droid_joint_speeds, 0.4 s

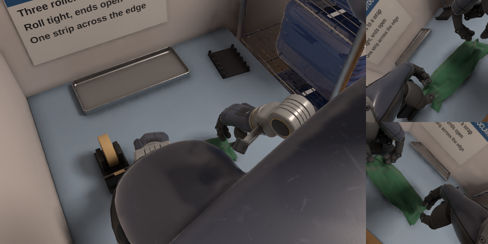R joints 21 -15 -45 118 -15 -65 6, 380 -54 903, 8 2 -100, 97 23 8, 15, tips 15 32 124, 23 62 125, 6 61 125, -10 40 66, -21 39 60. L joints 1 -12 -11 121 2 -69 -11, 393 131 906, 7 4 -100, -95 32 -5, 24, tips 15 -28 124, 24 -66 125, 7 -67 125, -10 -40 66, -21 -39 59. Torso joints 659. Base. Camera -54 265 1643, 57 -25 -78, -44 -90 -3

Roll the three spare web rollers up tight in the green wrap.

[-0.09, -0.48, 0.16, 0.15, -0.16, 0.47, -0.16, 0.93, 0.000, 0.009, 0.000, 0.000, -0.009, 0.000, 0.000, -0.007, 0.000, 0.000, 0.000, 0.000, 0.002, 0.000, 0.000, 0.02, -0.03, 0.02, 0.11, 0.15, -0.12, 0.02, 0.76, 0.000, 0.000, 0.000, 0.000, 0.000, 0.000, 0.000, 0.000, 0.000, 0.000, 0.000, 0.000, 0.000, 0.000, 0.000, 0.002, 0.000, 0.000, 0.000]
